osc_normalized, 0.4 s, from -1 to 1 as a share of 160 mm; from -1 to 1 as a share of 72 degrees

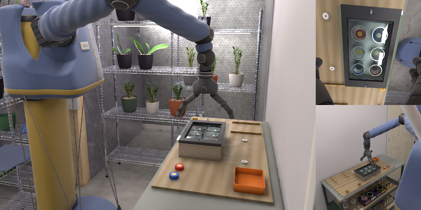R 793 -226 155, 0 0 -100, -100 5 0, 152, tips 0 -118 158, 15 114 163, -15 114 163. Base. Camera 870 -1510 551, -21 94 -26, 98 22 -1

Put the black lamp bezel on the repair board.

[-0.008, 0.007, -0.089, 0.000, 0.000, 0.000, -1.00, 0.000, 0.073, 0.063, 0.000, -0.092, 0.065, 0.000, -0.086, 0.063, 0.000, 0.000, 0.000]
